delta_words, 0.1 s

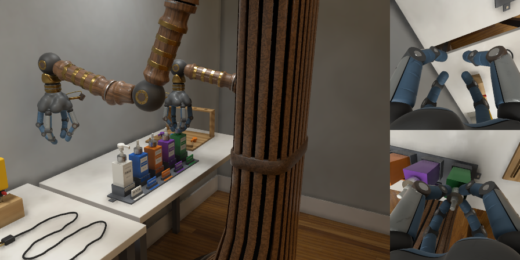R -80 527 1703, -2 99 -14, 91 8 41, 30, tips 0 -23 178, 23 0 178, 0 26 178, -26 1 178. L -528 464 1377, 0 100 0, 99 0 -10, 50, tips 0 35 178, 34 0 179, 0 -35 179, -35 0 179. Base. Camera 698, 0 30 95, 100 0 0

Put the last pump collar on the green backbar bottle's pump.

R right 1 down 1 tipaway 0 close 14t500501499i498501499m499496499r504500499 L right 0 tipaway 0 open 1i500500500m500500500r500500500 B500500500
